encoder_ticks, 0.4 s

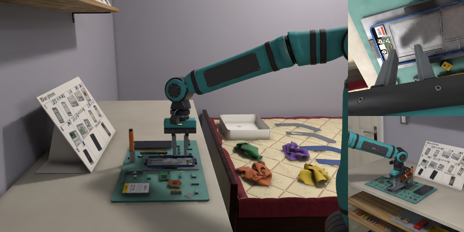R joints 19 0 112 7 71 64, 601 -160 847, -1 12 -99, 100 7 0, 27. Base. Camera 538 821 1274, 8 -95 -29, -100 -8 -1
2264,2049,3322,2124,2851,2780,27,0,0,2048

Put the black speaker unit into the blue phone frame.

2266,2154,3194,2162,2880,2821,28,0,0,2048
